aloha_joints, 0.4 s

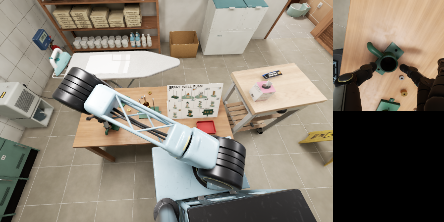R joints -60 69 -15 84 26 29 19, 536 575 877, 3 1 -100, 97 23 3, 61, tips 0 -44 176, 30 124 157, 0 41 178, -30 122 159. Torso joints 745. Base. Camera 6 195 1878, 49 -7 -87, -15 -99 0
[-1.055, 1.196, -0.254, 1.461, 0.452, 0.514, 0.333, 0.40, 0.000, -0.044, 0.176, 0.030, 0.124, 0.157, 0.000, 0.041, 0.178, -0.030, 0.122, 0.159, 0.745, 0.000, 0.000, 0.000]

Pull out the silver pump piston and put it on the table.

[-1.060, 1.029, -0.285, 1.574, 0.419, 0.573, 0.328, 0.21, 0.000, -0.030, 0.176, 0.030, 0.124, 0.157, 0.000, 0.027, 0.178, -0.030, 0.125, 0.157, 0.745, 0.000, 0.000, 0.000]
